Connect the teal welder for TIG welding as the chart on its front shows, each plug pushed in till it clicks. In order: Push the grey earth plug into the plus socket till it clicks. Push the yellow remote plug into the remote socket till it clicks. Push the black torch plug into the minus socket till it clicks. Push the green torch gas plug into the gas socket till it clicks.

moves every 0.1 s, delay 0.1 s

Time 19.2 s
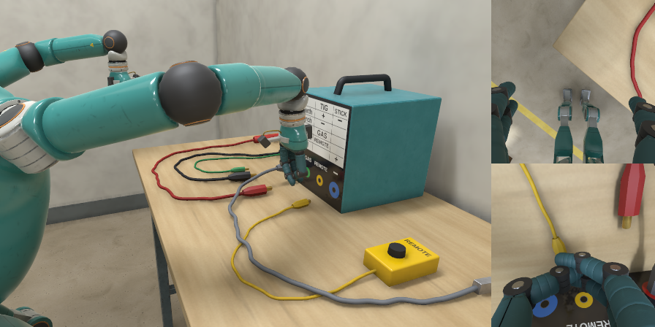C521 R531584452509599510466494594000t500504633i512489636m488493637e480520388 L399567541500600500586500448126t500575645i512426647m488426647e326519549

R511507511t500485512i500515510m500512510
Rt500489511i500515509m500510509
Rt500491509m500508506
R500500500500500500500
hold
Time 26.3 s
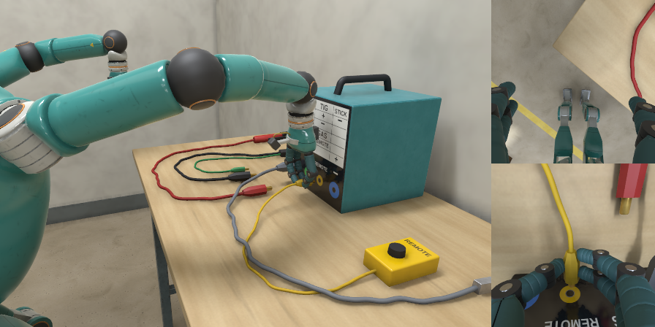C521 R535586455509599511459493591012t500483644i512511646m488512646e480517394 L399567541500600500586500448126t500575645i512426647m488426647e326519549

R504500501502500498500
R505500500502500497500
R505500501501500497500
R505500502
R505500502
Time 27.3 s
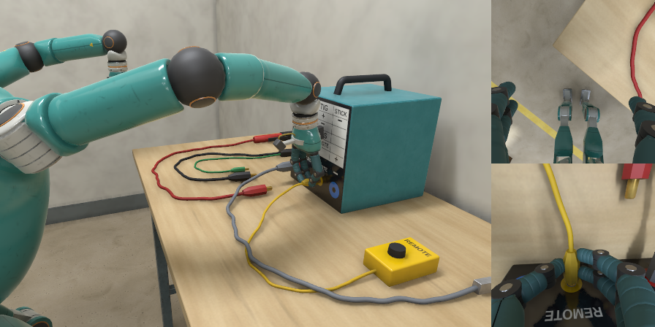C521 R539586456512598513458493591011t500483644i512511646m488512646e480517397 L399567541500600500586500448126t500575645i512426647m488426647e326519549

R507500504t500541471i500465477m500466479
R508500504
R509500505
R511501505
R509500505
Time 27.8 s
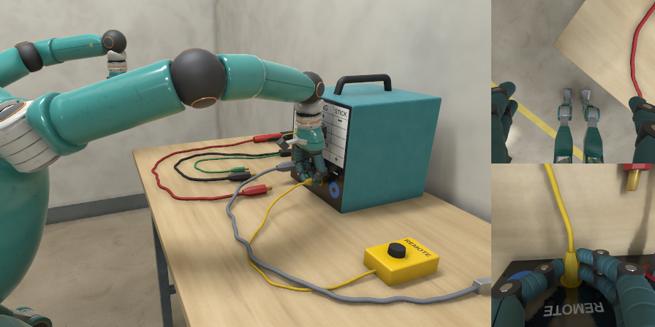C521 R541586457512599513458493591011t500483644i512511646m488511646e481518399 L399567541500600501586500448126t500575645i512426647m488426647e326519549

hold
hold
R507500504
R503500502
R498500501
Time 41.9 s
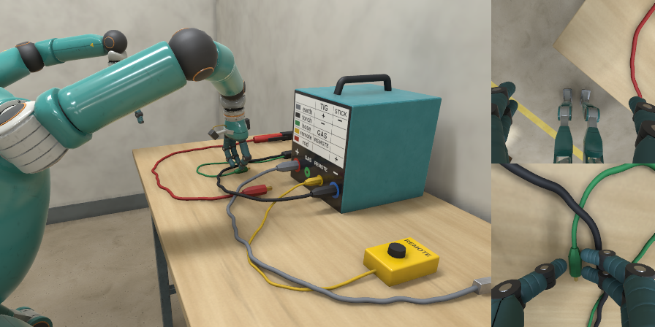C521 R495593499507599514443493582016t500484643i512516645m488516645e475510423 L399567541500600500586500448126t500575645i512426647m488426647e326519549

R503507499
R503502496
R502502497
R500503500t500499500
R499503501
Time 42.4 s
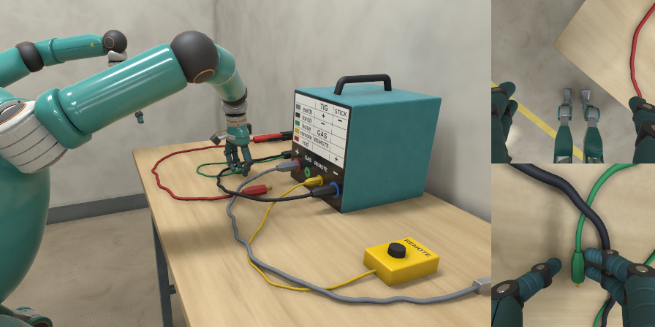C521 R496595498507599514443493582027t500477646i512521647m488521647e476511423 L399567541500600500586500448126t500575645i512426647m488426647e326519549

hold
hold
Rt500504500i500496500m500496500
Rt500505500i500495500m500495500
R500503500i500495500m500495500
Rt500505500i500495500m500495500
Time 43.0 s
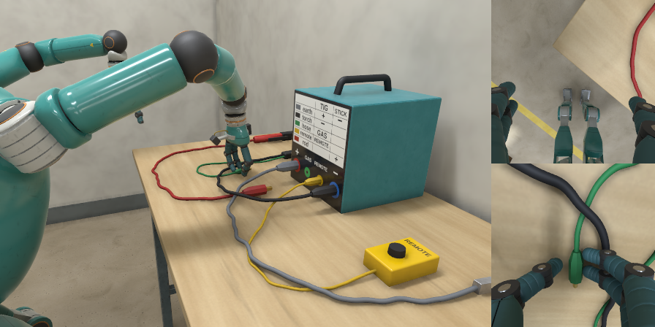C521 R496595498508599514443493582021t500480645i512518647m488518647e475511423 L399567541500600500586500448126t500575645i512426647m488426647e326519549

Rt500505500i500495500m500495500
Rt500505500i500495500m500495500
Rt500505500i500499500m500495500
Rt500508497i500493498m500494498
Rt500526486i500480490m500481490
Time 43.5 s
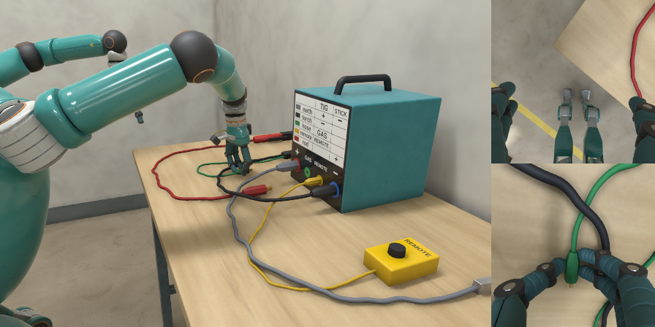C521 R496595498508599514443493582013t500484646i512514647m488513647e475511423 L399567541500600500586500448126t500575645i512426647m488426647e326519549

Rt500539473i500467481m500469481
Rt500542468i500465478m500466478
Rm500466479
hold
hold
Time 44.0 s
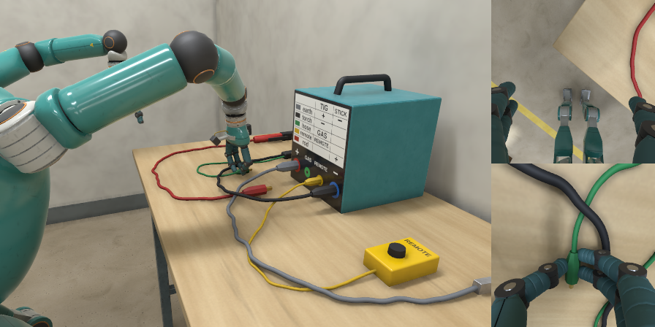C521 R496595498508599514443493582008t500487644i512512646m488511646e476511423 L399567541500600500586500448126t500575645i512426647m488426647e326519549

R499495500
R500486500e501499495
R500474500t500537473i500466480m500467480
R502465499t500533478i500470484m500471484
R507460495t500529483i500474487m500475487
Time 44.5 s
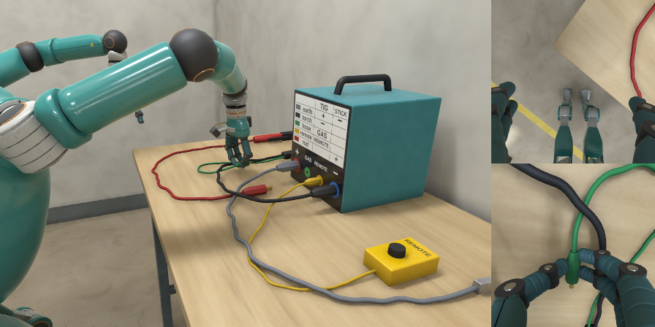C521 R496587498507599514443493582008t500488643i512512646m488511646e476510421 L399567541500600500586500448126t500575645i512426647m488426647e326519549

R514463487500501500500t500526486i500477489m500478489
R524476477500502500500t500522489i500480491m500480491
R531491469499503500500t500519491i500483492m500483492
R535498466t500515493i500486494m500486494
R535500466500502500500t500512496i500489496m500489496e507511477
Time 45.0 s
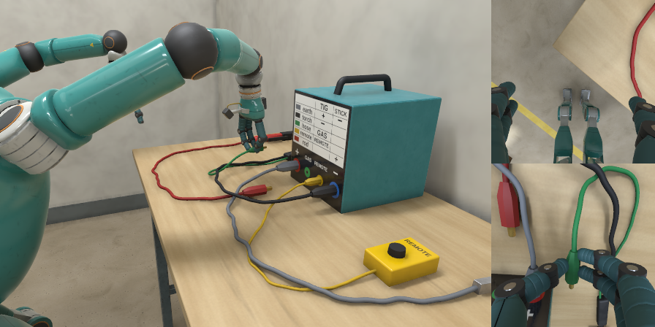C521 R507574487508599513446493584009t500487644i512512646m488512646e476508411 L399567541500600500586500448126t500575645i512426647m488426647e326519549

R534500466500502500500e506511478
R534501467499502500500t500512495e504509484
R530505472499502500500t500507498i500493498m500493498
R524510479500502500500t500507498i500494498m500494498
R514511488t500496504i500501503m500501503
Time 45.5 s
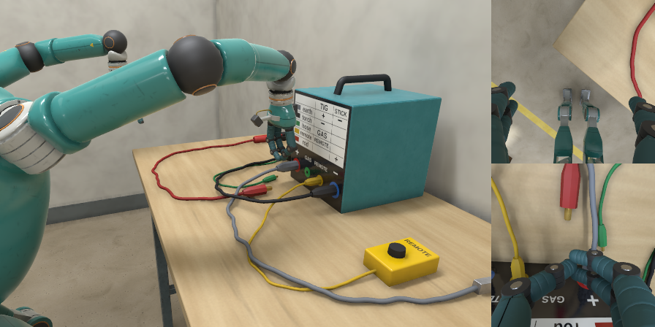C521 R526577469507599513449492586000t500496642i512503644m488503644e479513401 L399567541500600500586500448126t500575645i512426647m488426647e326519549

R505507496t500498504i500501503m500501503
Rt500499503i500500502
R500500501t500512494i500490495m500489495
Rt500528481i500477486m500476486
Rt500526482i500478487m500478487
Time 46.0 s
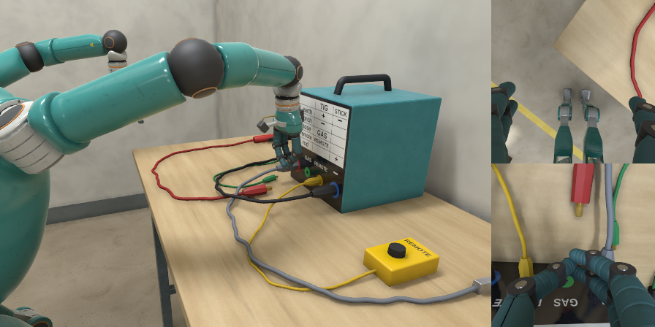C521 R528578468508599513449493586000t500498643i512502645m488501645e479514401 L399567541500600500586500448126t500575645i512426647m488426647e326519549

Rt500524484m500480488
R497500502499502500500t500515489i500487492m500488492
R494500505498505500500t500494499i500507500m500508500
R491500507498507500500t500473503i500526503m500527503
R488501509497508500500t500469504i500530503m500530503
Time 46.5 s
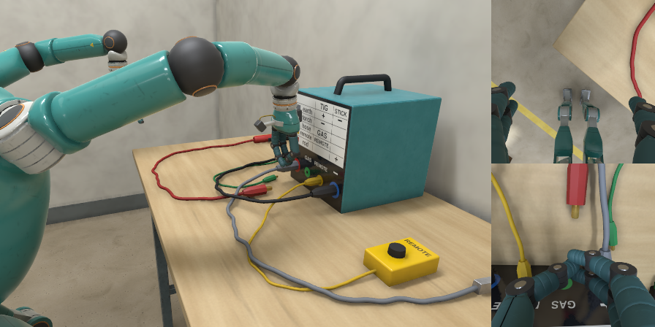C521 R525578470509599511455494589000t500492642i512508645m488508645e479513402 L399567541500600500586500448126t500575645i512426647m488426647e326519549

R487502510497508500500t500475503i500523502m500523502
R486503511497507500500t500489501
R486504511497507500500
R487505511498508500500
R490507509499506500500
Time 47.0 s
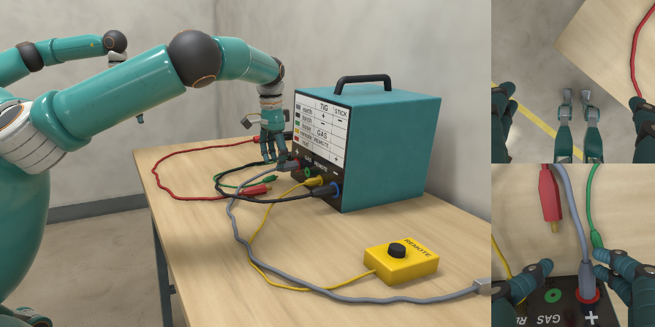C521 R519580475510599504467499594045t500468645i512530647m488531647e478511407 L399567541500600500586500448126t500575645i512426647m488426647e326519549

R493510506t500501500m500499500
R496512502i500499500
R499513499
R502513496
R504514492
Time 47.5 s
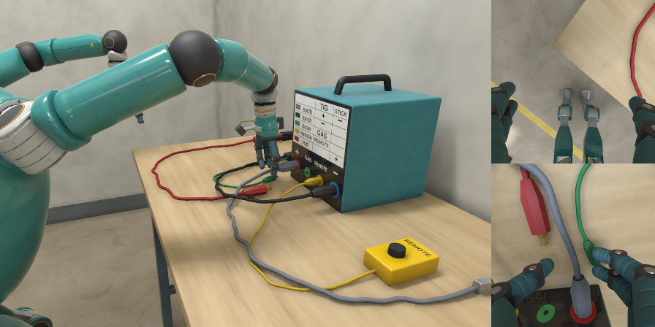C521 R516587477510599503470500596044t500469646i512530647m488530647e478511410 L399567541500600500586500448126t500575645i512426647m488426647e326519549

R505515489
R506515488
R505514490
R504512493
R501508498
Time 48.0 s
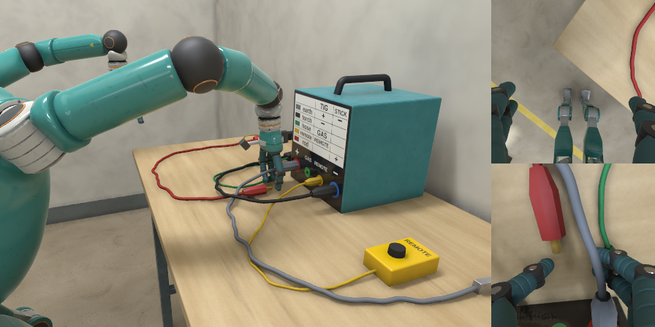C521 R519594471510599503470500595044t500469646i512530647m488530647e479513407 L399567541500600500586500448126t500575645i512426647m488426647e326519549

R498504505
R495501511
R493500515i500501500e499500512
R492500517e499501513
R491500517
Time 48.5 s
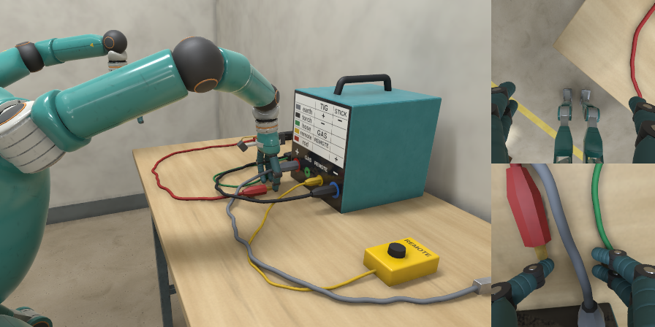C521 R516595477510599503470500595044t500469646i512529647m488530647e479513412 L399567541500600500586500448126t500575645i512426647m488426647e326520549

R491500516
R491500515
R494496508
R498490499
R501483492
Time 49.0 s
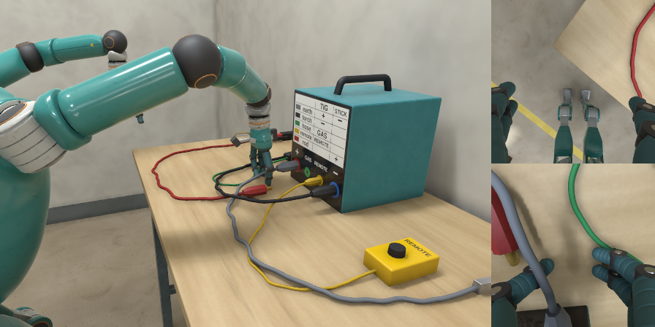C521 R513593482510599503470500595044t500469646i512530647m488530647e478512416 L399567541500600500586500448126t500575645i512426647m488426647e326519549

R501477489
R499476491500497500500
R496478497501494500500t500502500i500498500m500497499
R490483506502493500500t500505499i500496499m500495499
R484488514503493500500t500501500i500499500m500498500
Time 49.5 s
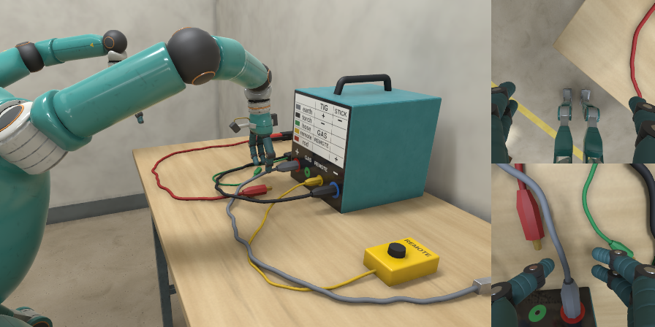C521 R511582480510599506464498593040t500471645i512528646m488528646e477509409 L399567541500600500586500448126t500575645i512426647m488426647e326520549

R481494519503493500500t500507498i500495499m500495499e499498505
R481498521502493500500t500500501i500499500m500501500e498498509
R485501518502493500500m500501500e499500509
R489503513503492500500t500497501e500501504
R494502507t500499500
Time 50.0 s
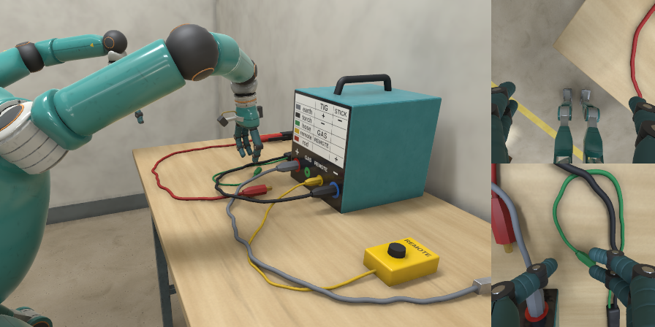C521 R502581490509599512451494587037t500472646i512526646m488527646e476508412 L399568541500600500586500448126t500575645i512426647m488426647e326520549

R497500502501498500500
R499500501
hold
hold
R501500500500499500500
R501501500500496500500
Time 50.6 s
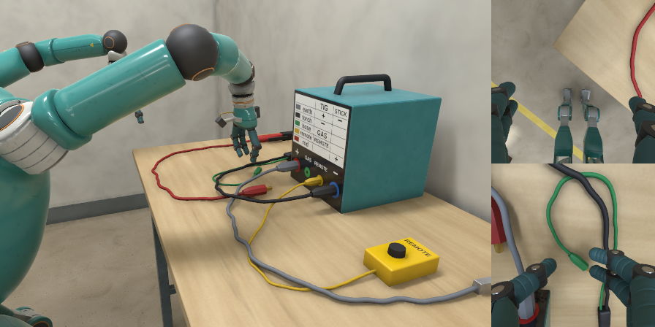C521 R501581490509599513449493586038t500472646i512526646m488527646e476508413 L399567541500600500586500448126t500575645i512426647m488426647e326519549

R502502500500493500500
R503502500500490500500
R503502501500488501500
R504503501500486501500
R504503501500485500500
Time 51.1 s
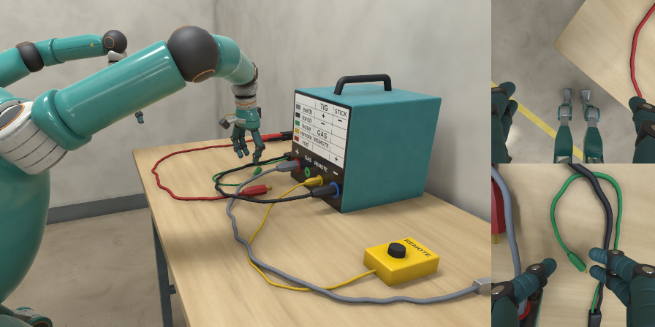C521 R503582491506599514437493578038t500472646i512526646m488527646e477509413 L399567541500600500586500448126t500575645i512426647m488426647e326519549

R504504500500485500500
R503503501500485500500
R503503501500485500500
R503503501500484500500
R504503501500485500500
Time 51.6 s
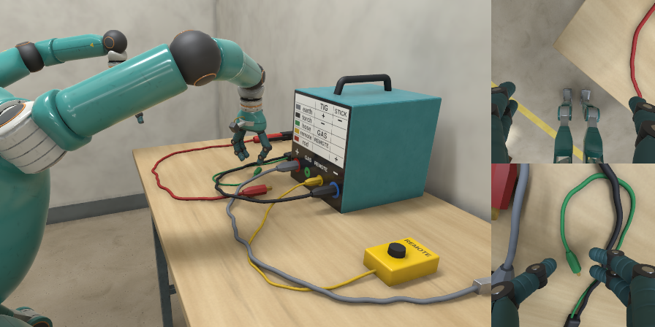C521 R504583491502599515418493556038t500472646i512526646m488527646e477511414 L399567541500600500586500448126t500575645i512426647m488426647e326519549

R504503501500486500500
R503503501501488500500
R502502500501491500500
R502501500500494500500
hold
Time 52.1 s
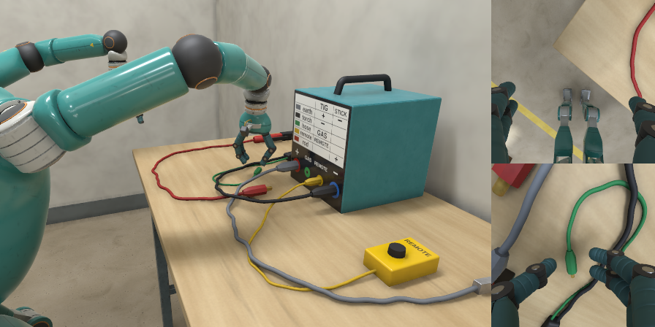C521 R506585492498599516406493534038t500472646i512526646m488527646e478513416 L399567541500600500586500448126t500575645i512426647m488426647e326519549

R500500500500499500500
R500500500
hold
Rt500502500i500499500m500499500
R501503502t500505500i500496500m500495500
R502508506t500505500
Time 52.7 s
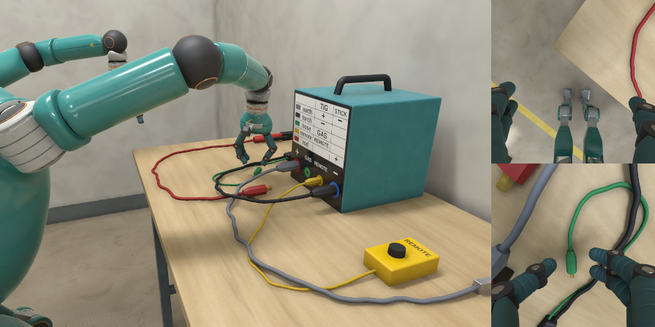C521 R506585492498599516405493532036t500473646i512526646m488526646e478513416 L399567541500600500586500448126t500575645i512426647m488426647e326519549

R504512508t500502499i500499500m500499500
R504515509t500512496i500492498m500492498e501509513
R503515508t500501500i500501500m500499500e501509511
R502514505t500509498i500494499m500493499e501507508
R501511503t500495502i500501501m500502501
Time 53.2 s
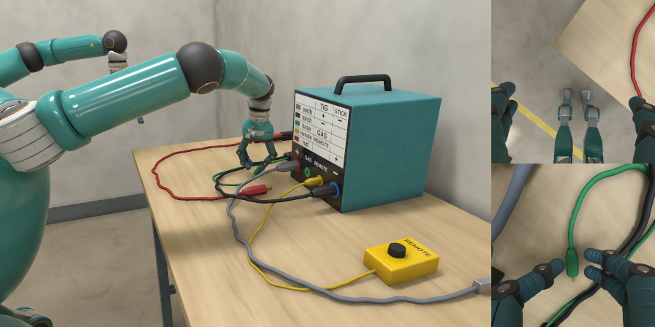C521 R508592496498599515405493532022t500481644i512521645m488520646e478516422 L399567541500600500586500448126t500575645i512426647m488426647e326519549

R500510502t500498501i500501501m500500501
R500507501t500501502i500498501m500497501
R500503501
R500503500i500496500m500495500
Rt500505500i500495500m500495500
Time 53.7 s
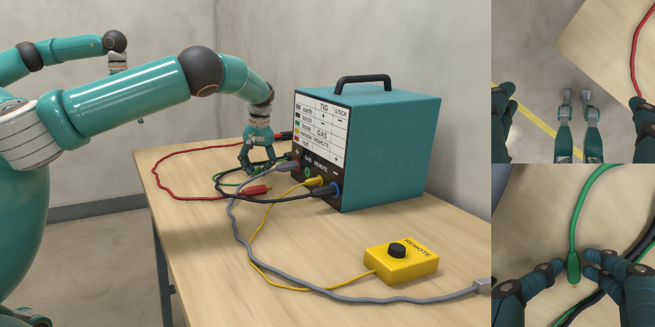C521 R508595497498599516405493532019t500482646i512519646m488517647e478517423 L399567541500600500586500448126t500575645i512426647m488426647e326519549

Rt500505500m500495500
Rt500501500i500496500m500500499
Ri500495500m500500499
Rt500513495i500492497m500489496
R499503500t500530483i500479490m500475489
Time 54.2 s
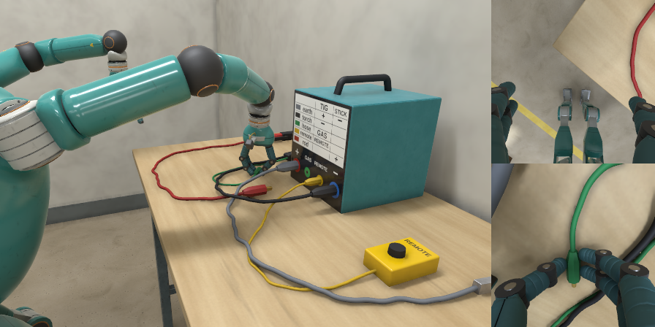C521 R508595497498599516405493532014t500484646i512514647m488515647e478517423 L399567541500600500586500448126t500575645i512426647m488426647e326519549

R499498500t500542469i500468481m500465480
R499490500499501501500t500543467i500467480m500464479
R500476500500503500500t500539472i500469481m500467481
R500465500500504500500t500528481i500476487m500474486
R503462496500506500500t500512493i500486493m500486493
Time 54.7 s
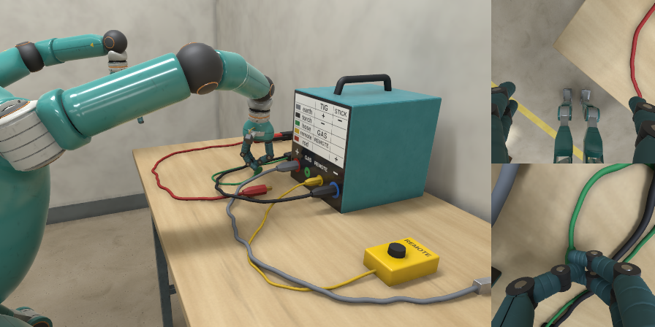C521 R508590497498599515406493534000t500508633i512499639m488497639e477515423 L399567541500600500586500448126t500575645i512426647m488426647e326519549

R507464491500509500500t500481513i500514509m500514509
R506477491500508500500t500486512i500508508m500508508
Rt500488509i500505505
Rt500491507i500507503m500506503
Rt500489507i500508503m500507503
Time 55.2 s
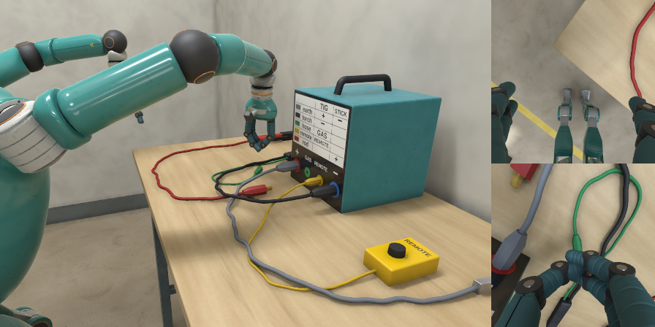C521 R510576494500599516411493544000t500506639i512499644m488498644e476510419 L399567541500600500586500448126t500575645i512426647m488426647e326519549

R500500500t500488506
Rt500487506i500508504m500508503
Rt500487506
Rt500487506i500509504
Rt500487506m500509504
Rt500487506i500507503
Rt500487506
Rt500488505
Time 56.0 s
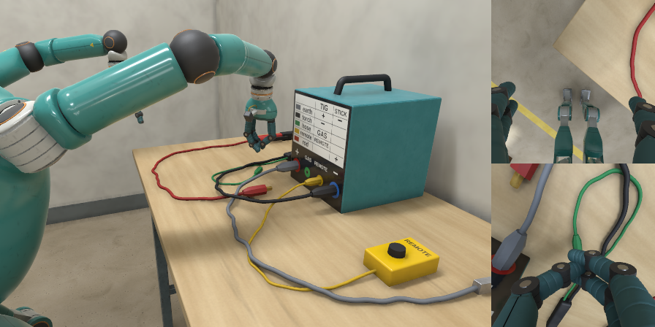C521 R510576494500599516411493544000t500505638i512502645m488497643e476510419 L399567541500600500586500448126t500575645i512426647m488426647e326519549

Ri500506502
Rt500489504m500509505
Rm500510505
R499503499499499500500t500483506i500513504m500515505
R497507499499498500500t500472506i500523504m500525505
R496509499499498500500t500464506i500529504m500532505
R497508499498498500500t500473504m500525502
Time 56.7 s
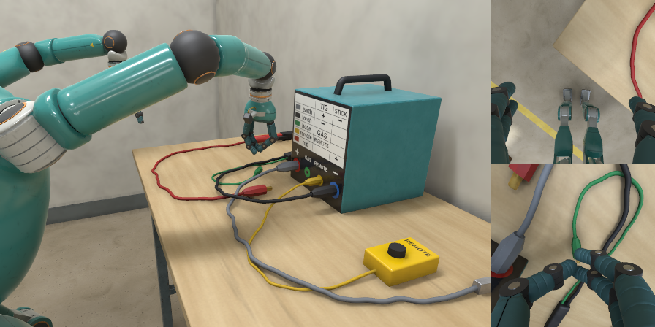C521 R509578494500599515410493542009t500488642i512515648m488512648e476511419 L399567541500600500586500448126t500575645i512426647m488426647e326519549

R497508499498498501500m500512499
R496509499498497501500t500497501i500503499m500504499
R496509498498497500500t500500501i500500499m500500499
R496508498499498500500t500501501i500499499
R497508499499498500500
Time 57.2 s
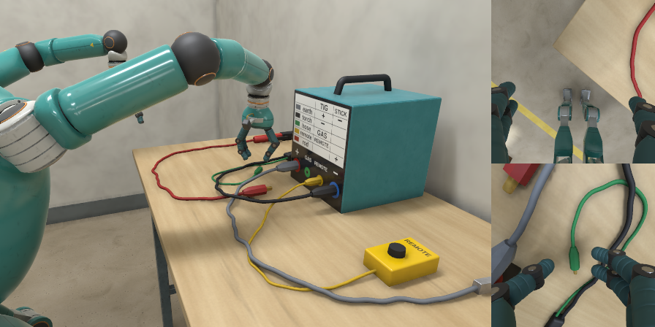C521 R507583493498599511408494538042t500470644i512529648m488529648e477512420 L399567541500600500586500448126t500575645i512426647m488426647e326519549

R498507499498498500500i500499499
R498504500t500501500m500499499
R499502500t500501501
hold
Rt500501501i500499500
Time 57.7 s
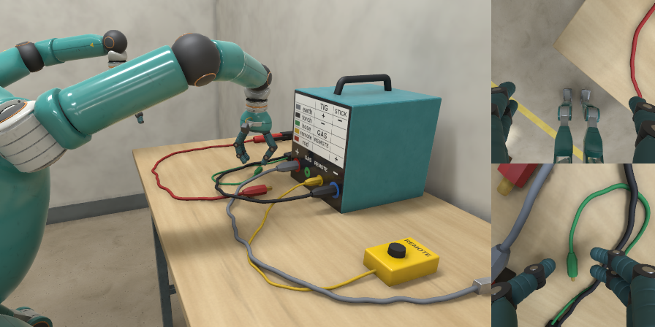C521 R506585492498600509407495537040t500471645i512528647m488527647e476512421 L399567541500600500586500448126t500575645i512426647m488426647e326519549

Rt500503500i500495500m500496500
R502504504t500505500m500495500
R504508508t500505500i500495500m500495500
R505512510t500505499i500496499m500496499
R505515510t500516494i500487496m500488496
R503515508t500506499i500495499m500496499
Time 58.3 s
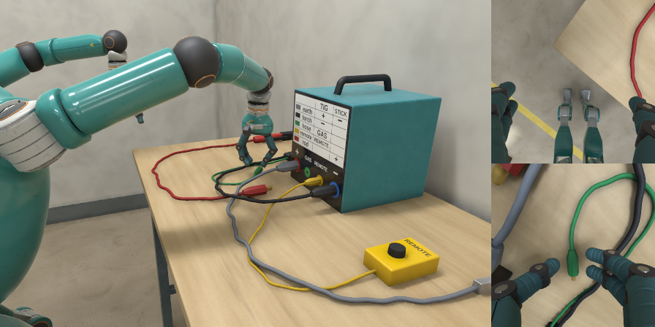C521 R508589496498600509407495537027t500478645i512521646m488521646e476515427 L399567541500600500586500448126t500575645i512426647m488426647e326519549

R501513505t500497501i500502501m500502501
R501511502t500492503i500506502
R500509502501500500500
R500506501
hold
